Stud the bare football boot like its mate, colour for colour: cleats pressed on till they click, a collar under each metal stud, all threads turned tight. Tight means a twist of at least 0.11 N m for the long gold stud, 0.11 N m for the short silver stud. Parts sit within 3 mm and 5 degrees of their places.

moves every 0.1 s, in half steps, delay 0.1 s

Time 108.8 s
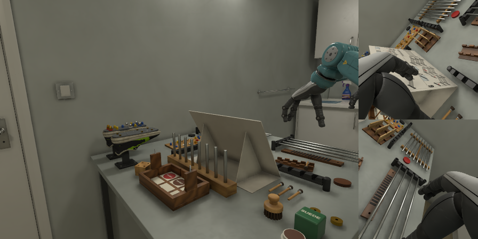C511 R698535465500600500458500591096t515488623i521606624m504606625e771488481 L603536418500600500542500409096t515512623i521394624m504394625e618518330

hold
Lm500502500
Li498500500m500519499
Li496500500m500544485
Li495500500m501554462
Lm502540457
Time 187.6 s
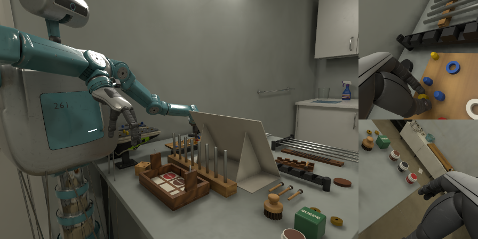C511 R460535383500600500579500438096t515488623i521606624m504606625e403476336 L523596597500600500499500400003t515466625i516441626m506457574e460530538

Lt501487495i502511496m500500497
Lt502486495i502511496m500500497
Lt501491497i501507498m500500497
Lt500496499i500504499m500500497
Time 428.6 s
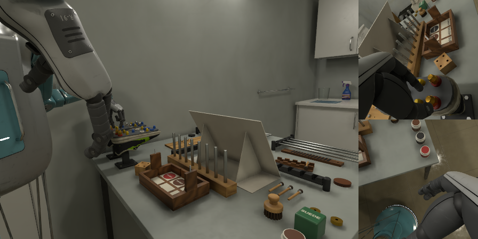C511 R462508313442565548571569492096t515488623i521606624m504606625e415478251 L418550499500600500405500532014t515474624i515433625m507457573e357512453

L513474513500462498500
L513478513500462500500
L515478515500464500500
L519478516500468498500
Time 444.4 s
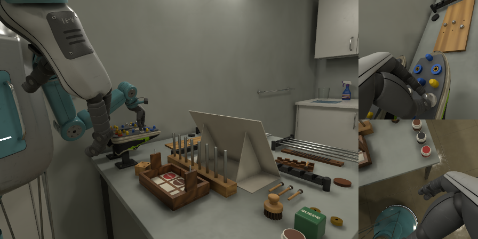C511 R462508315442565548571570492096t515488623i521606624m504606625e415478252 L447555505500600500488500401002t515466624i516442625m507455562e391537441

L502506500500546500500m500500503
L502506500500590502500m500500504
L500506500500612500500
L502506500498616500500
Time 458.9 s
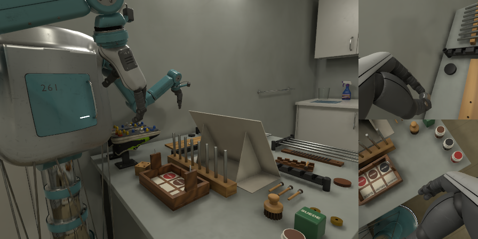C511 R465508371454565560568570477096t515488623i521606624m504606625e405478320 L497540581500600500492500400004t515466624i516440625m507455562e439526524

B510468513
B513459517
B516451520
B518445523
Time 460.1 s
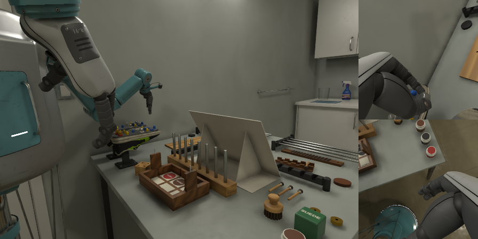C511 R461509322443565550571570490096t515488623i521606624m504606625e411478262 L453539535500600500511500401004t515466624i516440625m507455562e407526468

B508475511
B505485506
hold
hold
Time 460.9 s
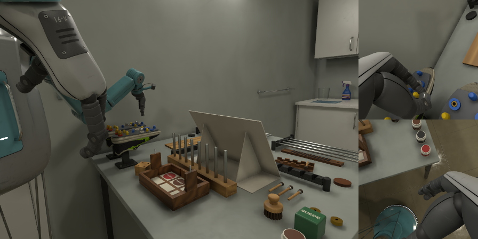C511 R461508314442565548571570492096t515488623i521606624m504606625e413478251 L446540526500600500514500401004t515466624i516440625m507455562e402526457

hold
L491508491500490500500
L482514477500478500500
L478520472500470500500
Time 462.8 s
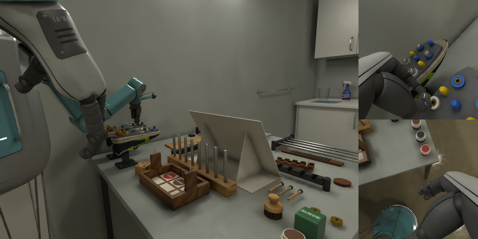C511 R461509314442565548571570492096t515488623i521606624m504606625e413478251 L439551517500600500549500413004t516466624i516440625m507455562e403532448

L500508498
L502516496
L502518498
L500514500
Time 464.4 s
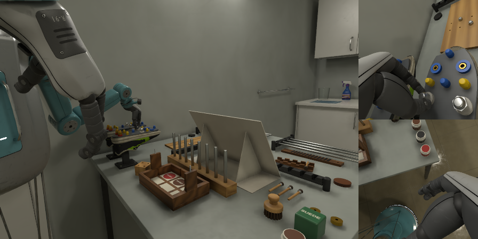C511 R461508314442565548571570492096t515488623i521606624m504606625e413478251 L439556517499600500472500404004t516466624i516440626m507455562e384533446

L500502500498608498500
L500502500500608498500
L502502500500608500500
L502502500498610500500e515448557
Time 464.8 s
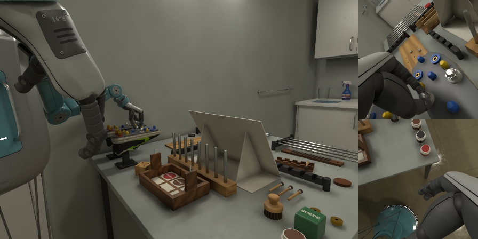C511 R461508314442565548571570492096t515488623i521606624m504606625e413478251 L439556517499600500413500451004t516466624i516440626m507455562e371523454

L502502500498610500500
L502502500500602498500
L502500500500566498500
hold
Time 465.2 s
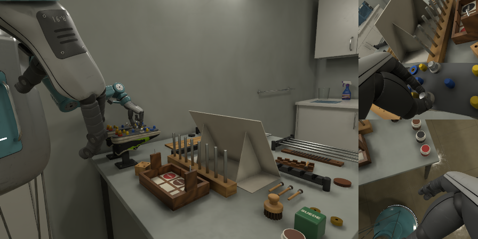C511 R461508314442565548571570492096t515488623i521606624m504606625e413478251 L439556517500600500402500522004t517467624i516440625m507455562e377512466

L502500498500506500500t499488496i502512495
hold
hold
Lt500493498i501506498
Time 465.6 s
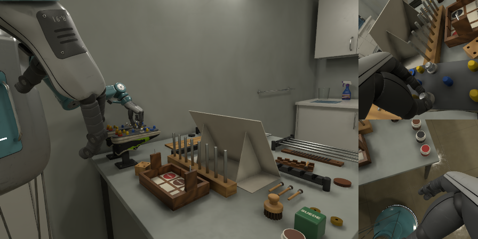C511 R461508314442565548571570492096t515488623i521606624m504606625e413478251 L439556517501600500404501527004t516467624i516441625m507455562e379510468

Lt501500500i500500501
Li500499501
Lt501501500i500498500
Lt500501500i500498500
Lt500502500i500497500
Lt499504500i499496500m500501504
hold
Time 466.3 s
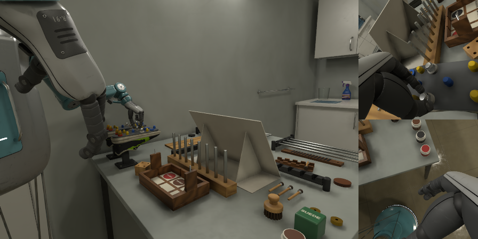C511 R461508314442565548571570492096t515488623i521606624m504606625e413478251 L439556517500600500404500527009t517470625i516437626m507455562e379510468

Lt499502500i500498500m500501508
Li500499500m500500505
L500488500500498502500t499501500i500498500m500500503
L500468502500496502500m500500502
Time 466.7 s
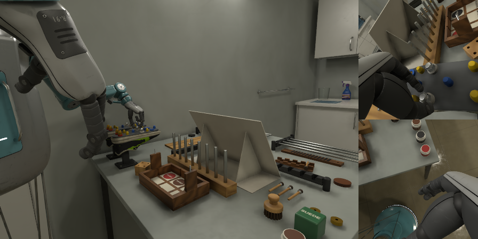C511 R461509314442565548571570492096t515488623i521606624m504606625e413478251 L439556517500600500404500527013t516473625i515434626m507456570e379510468

L506456503500484500500i500499500m500500502
L515458507500464500500m500500502
L521468510500448500500m500500502
L525472512500442500500m499500502
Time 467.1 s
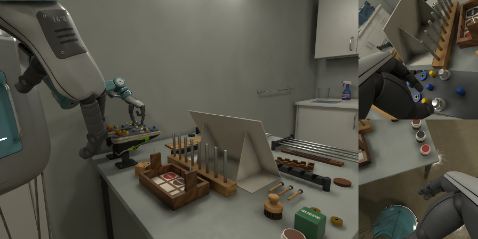C511 R461508314442565548571570492096t515488623i521606624m504606625e413478251 L441548518499600500400499510014t515474625i515432626m507457572e377509468

L527474512500442498500m499500502
L525476512500442498500
L527480512500444500500
L529482514500452500500
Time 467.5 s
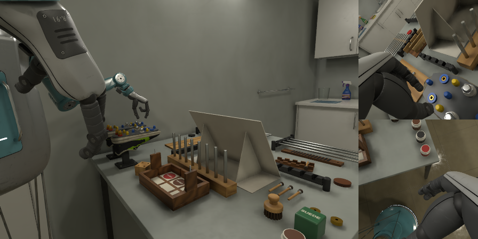C511 R461509314442565548571570492096t515488623i521606624m504606625e413478251 L446543521500600500405500468014t515474625i515432626m506457574e375511466

L525486512500466498500
L512492505
L502498502500496500500
L500500500
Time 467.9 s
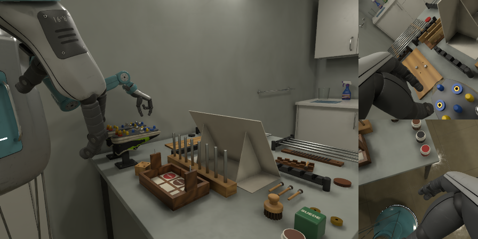C511 R461509314442565548571570492096t515488623i521606624m504606625e413478251 L450540522500600500413500450014t515474625i515432626m506457574e377511466

hold
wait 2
B499503499
B497510496
B494521491
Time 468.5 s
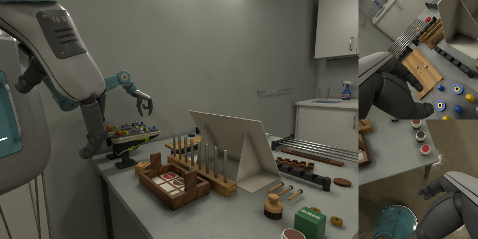C511 R461509314442565548571570492096t515488623i521606624m504606625e413478251 L451540523500600500413500450014t515474625i515432626m506457574e377511467

B491532486
B488542483
B486549480
B485555477
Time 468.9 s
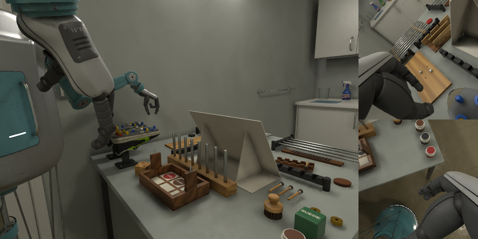C511 R461509326444565551571570489096t515488623i521606624m504606625e411478263 L460540535500600500411500454014t515474625i515432626m506457574e383511479

B484560474
B483563473
B483563474
B484561475
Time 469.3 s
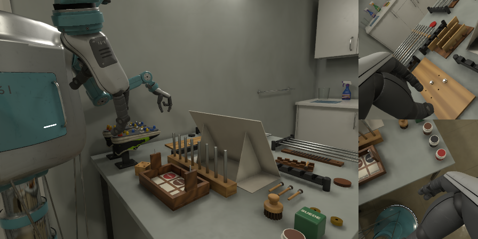C511 R462509346448565555570570483096t515488623i521606624m504606625e407478286 L478540554500600500408500461014t515474625i515432626m506457574e396511504

B485557476
B486551478
B488544481
B490536484
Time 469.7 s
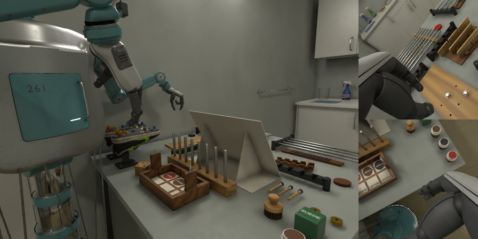C511 R465508364452565559568570478096t515488623i521606624m504606625e406478309 L495541571500600500405500468014t515474625i515432626m506457574e411511528

B492526489
B495515494
hold
hold
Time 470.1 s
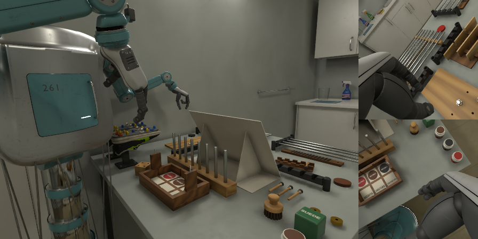C511 R466508372454566560568570476096t515488623i521606624m504606625e406478321 L503541578500600500404500471014t515474625i515432626m506457574e418511539

hold
hold
hold
L506518501500496500500
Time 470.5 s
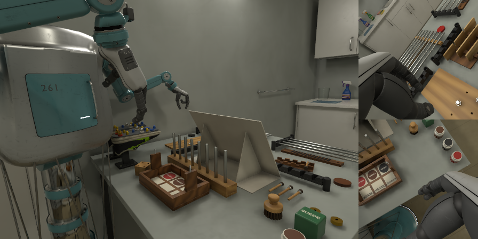C511 R466508371454565560568570476096t515488623i521606624m504606625e406478320 L502540577500600500404500471014t515474625i515432626m506457574e418511538

L514536501500492500500
L516554503500482500500
L516562503500472500500
L514564503500466500500
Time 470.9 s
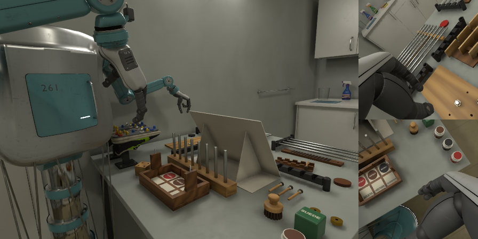C511 R466509371454565560568570476096t515488623i521606624m504606625e406478320 L505549577500600500408500462014t515474625i515432626m506457574e420513537

L514562501500464500500
L512562501500464500500
L512562503502464500500
L512562503502466500500
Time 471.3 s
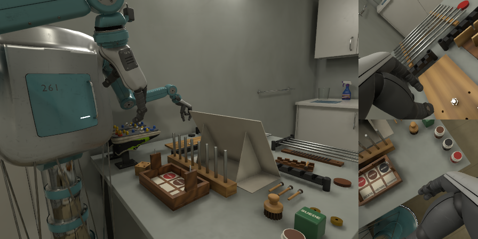C511 R466509371454565560568570476096t515488623i521606624m504606625e406478320 L507562578500600499420499440014t515474625i515432626m506457574e423520532

L512562501500466500500
L514562501500466500500
L514562503502466500500
L514562503502466500500
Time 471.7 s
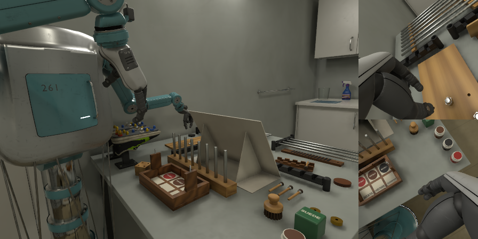C511 R466508371454565560568570476096t515488623i521606624m504606625e406478320 L510575578500600499438500422014t515474625i515432626m506457574e430526526

L514562503500468500500
L514554503500478500500
L514544503500488500500
L508526501
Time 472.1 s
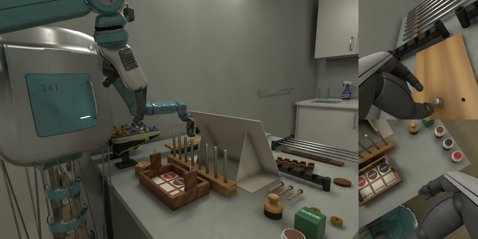C511 R466509371454565560568570476096t515488623i521606624m504606625e406478320 L513587579500600499454499411014t515474625i515432626m506457574e439529521

hold
hold
hold
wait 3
L500500498
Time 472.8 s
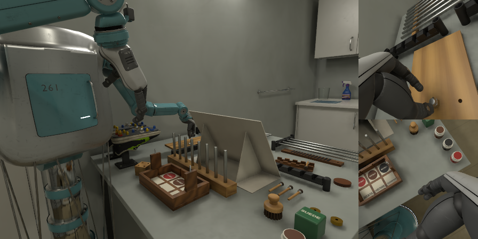C511 R466509371454565560568570476096t515488623i521606624m504606625e406478320 L514589579500600499455499411014t515474625i515432626m506457574e441529520

hold
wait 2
L500512500
L498524500500498500500
L498528500
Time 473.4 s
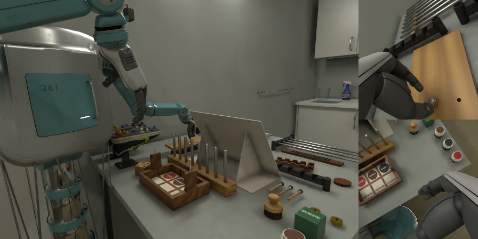C511 R466508371454565560568570476096t515488623i521606624m504606625e406478320 L514591579500600499455499411014t515474625i515432626m506457574e441529520

L500524500
L500518500
L500514500
L500510500
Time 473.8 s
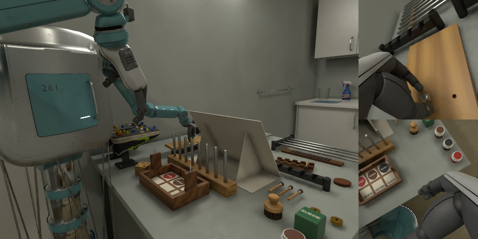C511 R466508371454565560568570476096t515488623i521606624m504606625e406478320 L514596579500600499456499410014t515474625i515432626m506457574e443529519

L500508500
L500504500
hold
L500504500500500500500t500496500i500503500
Lt500494500i500505500
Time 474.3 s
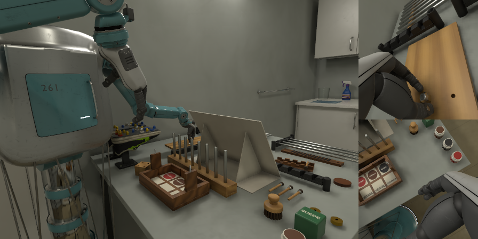C511 R466508371454565560568570476096t515488623i521606624m504606625e406478320 L514596579500600500456500410014t515474625i515433625m506457574e444529518

Li500505500
Lt500494500i500506500
Lt500494500i501506500
Lt500499500i501507500
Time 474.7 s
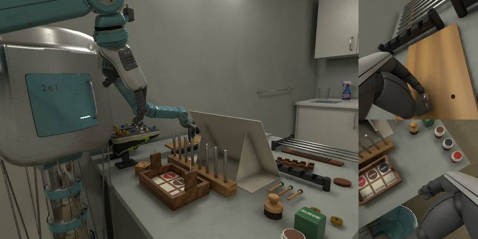C511 R466509371454565560568570476096t515488623i521606624m504606625e406478320 L514596579500600500456500410006t515469625i515438626m506457574e444529518

Lt500497499i500504499
Lt501492498i501507498m500500499
Lt501486496i501510496m501500497
Lt501483495i502513495
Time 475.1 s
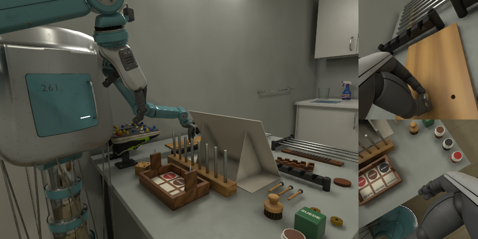C511 R466509371454565560568570476096t515488623i521606624m504606625e406478320 L514596579500600500456500410004t515468625i516441626m506457574e444529519

Lm500500497
Li502514495m500500497
Lt502484495m500500497
Lm500500497
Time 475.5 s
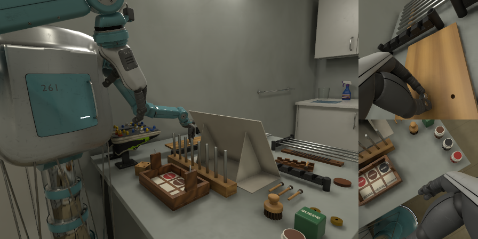C511 R466509371454565560568570476096t515488623i521606624m504606625e406478320 L514596579500600500456500410003t515467625i516441626m506456570e444529518

hold
Lm500500497
L498502500
L498496500m500500497
L498490500
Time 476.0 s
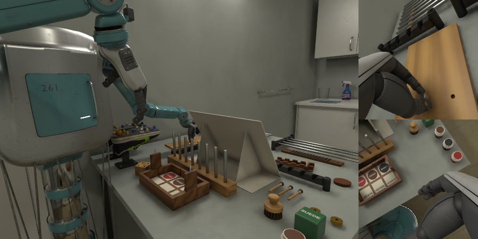C511 R466509371454565560568570476096t515488623i521606624m504606625e406478320 L514596579500600500456500410003t515467625i516441626m507456566e444529518

L500482500
L500472498m500499498
L500458498
L498438496500496500500
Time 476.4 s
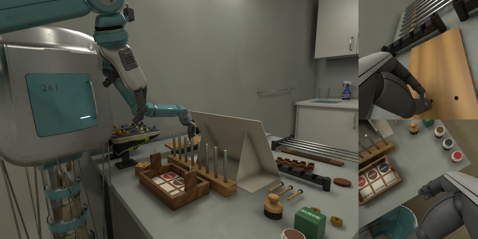C511 R466508371454565560568570476096t515488623i521606624m504606625e406478320 L514592579500600500456500410003t515467625i516441626m507456563e442529519

L496418494500488500500
L495404490500484500500
L493396489500480500500
L493392489500478502500
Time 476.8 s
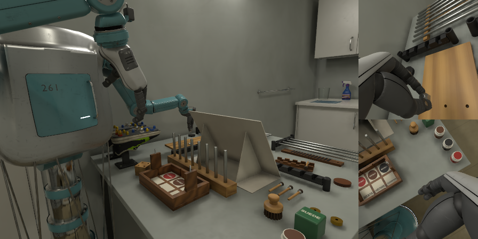C511 R466508371454565560568570476096t515488623i521606624m504606625e406478320 L513574577501600500463500407004t515467625i516441626m507455563e439529520

L495392488500478502500e515482517
L495396490498480500500
L495404490498482500500
L495418490500486502500
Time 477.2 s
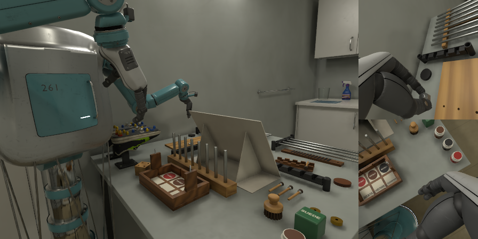C511 R466508371454565560568570476096t515488623i521606624m504606625e406478320 L511552575501600500478500402004t515467625i516441626m507455563e441526523

L495436490500490502500
L497458492
L498482496
hold
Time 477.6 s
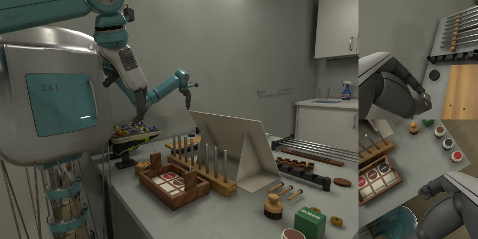C511 R466509371454565560568570476096t515488623i521606624m504606625e406478320 L511540573500600500484500401004t515467625i516441626m507455563e445523524

hold
hold
B501497501
B503490504
B507479509
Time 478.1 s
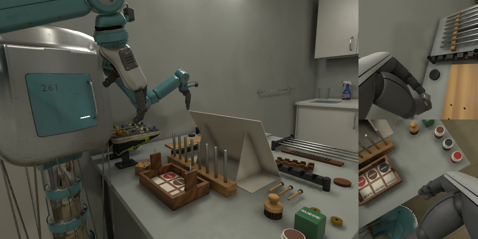C511 R466508371454566560568570476096t515488623i521606624m504606625e406478320 L510541573500600500484500401004t515467625i516441626m507455563e445523524

L500496496 B510468513
B513459517
B516451520
B518445523
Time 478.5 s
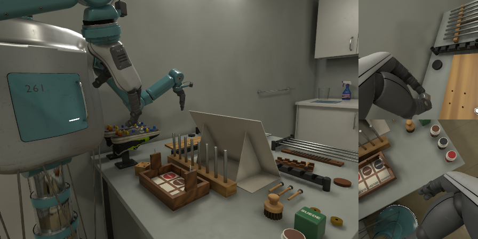C511 R464508359451565558569570479096t515488623i521606624m504606625e406478308 L499540563500600500488500401004t515467625i516441626m507455563e437523514

B520441525
B521439526
B521438526
B520440525
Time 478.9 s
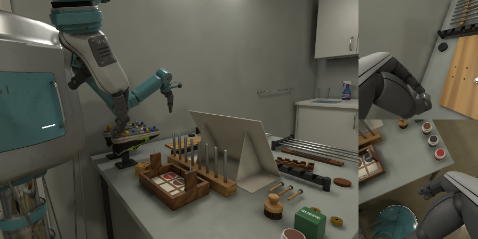C511 R462508339447565554570570485096t515488623i521606624m504606625e408478284 L481540545500600500496500400004t515467625i516441626m507455563e424523492

B519444524
B517449522
B514455519
B512464515
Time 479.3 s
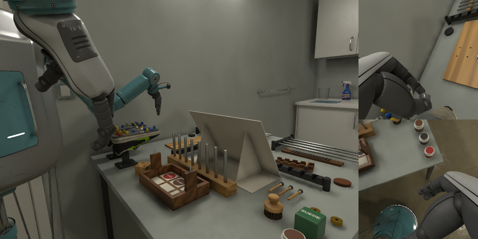C511 R461509320443565550571570490096t515488623i521606624m504606625e411478261 L466540527500600500503500400004t515467625i516441626m507455563e412523469

B509474511
B505484507
hold
hold
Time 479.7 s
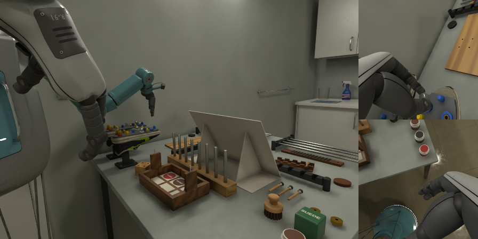C511 R461509312442565548571570492096t515488623i521606624m504606625e414478250 L460540519500600500506500400004t515467625i516441626m507455563e407523458

hold
hold
hold
hold
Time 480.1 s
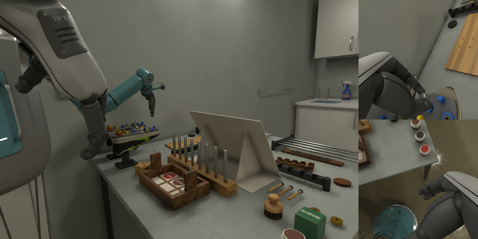C511 R461509313442565548571570492096t515488623i521606624m504606625e414478250 L460540520500600500506500400004t515467625i516441626m507455563e407523458

hold
L500502500500498500500
L497512490500488500500
L494522480500474500500
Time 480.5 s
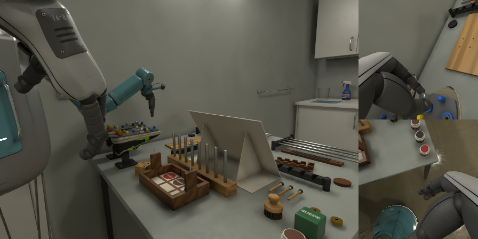C511 R461508313442565548571570492096t515488623i521606624m504606625e414478250 L460540519500600500508500400004t515467625i516441626m507455563e407523458

L494528476500466500500
L496532480500464500500
L497538486500472500500
L497540492500484500500
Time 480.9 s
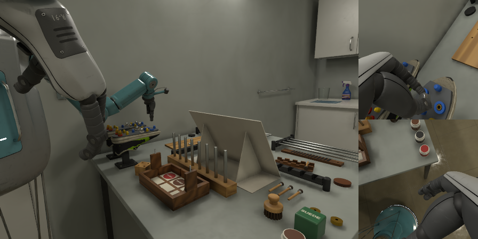C511 R461509313442565548571570492096t515488623i521606624m504606625e414478250 L459547515500600500530500405004t515467625i516441626m507455563e410526454

L498528496
L500512498500498500500
hold
hold
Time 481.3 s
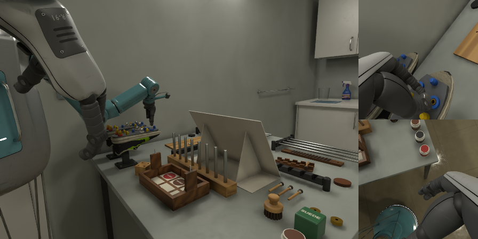C511 R461508313442565548571570492096t515488623i521606624m504606625e414478250 L459551514500600500535500406004t515467625i516441626m507455563e410528452

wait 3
L500498502
hold
L500500502
hold
hold
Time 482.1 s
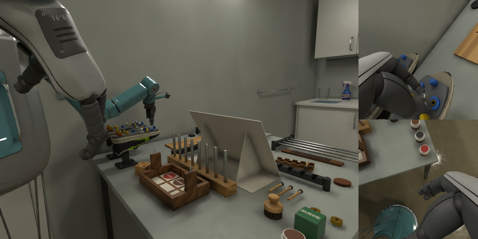C511 R461509313442565548571570492096t515488623i521606624m504606625e414478250 L459551515500600500535500406004t515467625i516441626m507455563e411528452

L502508500
L502518498
L500520498
L500514500
L500510500
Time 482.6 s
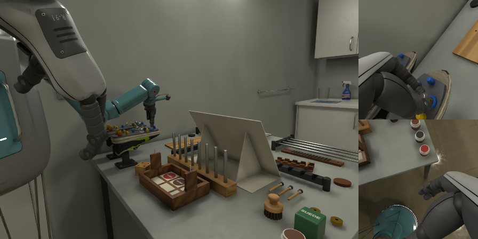C511 R461509313442565548571570492096t515488623i521606624m504606625e414478250 L459554514500600500535500406004t515467625i516441626m507455563e410528451

L500508500
L500506500
L500506500
hold
